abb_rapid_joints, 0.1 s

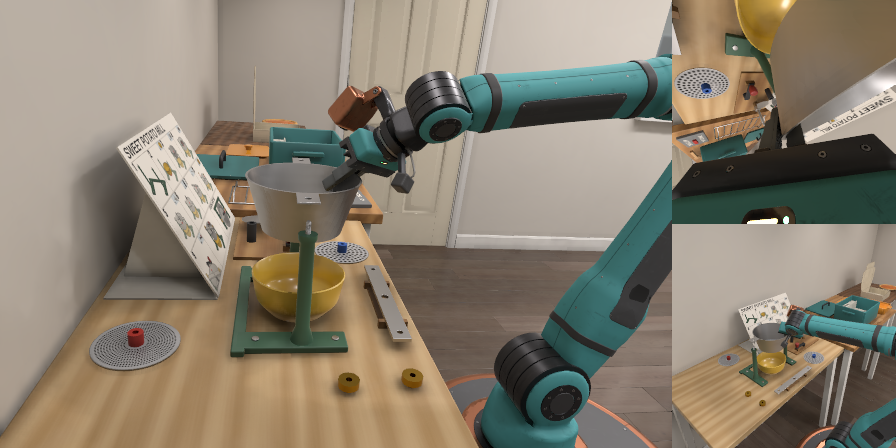R joints -3 -30 128 -38 47 77, 490 -74 212, 62 -41 -67, 72 63 28, 8. Camera 575 724 425, -11 -93 -34, -99 9 8
MoveAbsJ [-3.5,-30.0,128.5,-38.0,46.7,77.3], vmax, fine, tool0;
g_MoveTo 7.6;

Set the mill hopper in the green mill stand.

MoveAbsJ [-3.3,-30.1,128.9,-37.7,46.1,77.5], vmax, fine, tool0;
g_MoveTo 0.4;
